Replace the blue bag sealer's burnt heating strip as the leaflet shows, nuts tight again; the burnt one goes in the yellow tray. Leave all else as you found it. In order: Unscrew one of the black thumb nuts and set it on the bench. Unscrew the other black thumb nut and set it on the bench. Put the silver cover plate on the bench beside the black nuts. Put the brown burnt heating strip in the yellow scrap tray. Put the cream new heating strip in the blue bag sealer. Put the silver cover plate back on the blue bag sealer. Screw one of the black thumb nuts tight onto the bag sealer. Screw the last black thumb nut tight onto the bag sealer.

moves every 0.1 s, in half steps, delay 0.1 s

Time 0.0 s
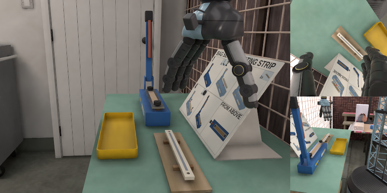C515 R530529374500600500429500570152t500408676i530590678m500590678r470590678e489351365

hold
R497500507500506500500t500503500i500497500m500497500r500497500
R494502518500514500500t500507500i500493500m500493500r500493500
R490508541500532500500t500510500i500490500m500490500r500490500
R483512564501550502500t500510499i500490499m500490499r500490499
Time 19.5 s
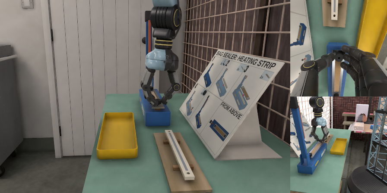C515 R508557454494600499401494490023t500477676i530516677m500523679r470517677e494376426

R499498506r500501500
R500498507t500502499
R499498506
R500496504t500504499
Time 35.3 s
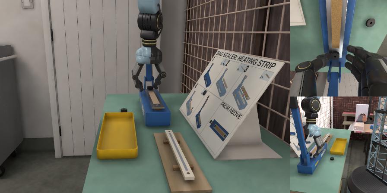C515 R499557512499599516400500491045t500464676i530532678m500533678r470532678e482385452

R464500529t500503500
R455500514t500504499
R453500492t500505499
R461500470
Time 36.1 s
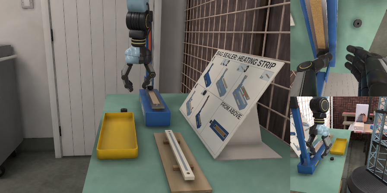C515 R488557508499599516400500491040t500469675i530532678m500533678r470532678e476381456

R545500489t500496501
R549500507t500493502
R541500531t500491502
R528500546t500490502
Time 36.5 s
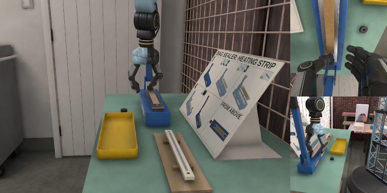C515 R498557506499599516400500492040t500469675i530532678m500533678r470532678e482383450

R510500539t500492502
Rt500496501
Rt500500501
Rt500502499
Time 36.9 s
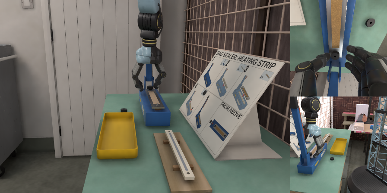C515 R499557511499599516400500491047t500462677i530532678m500533678r470532678e483385451

Rt500503499
hold
R499500503t500502500
R492500514
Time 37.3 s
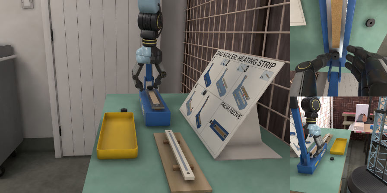C515 R499557511499599516400500491045t500464676i530532678m500533678r470532678e483385451

R482500528t500502500
R468500529
R460500520t500503499
R458500500t500504499
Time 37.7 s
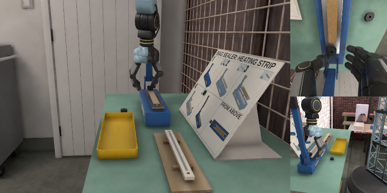C515 R494557517499599516400500491046t500463676i530532678m500533678r470532678e479385455

R459500483
R468500468t500504499
R482500455t500504499
R502500454
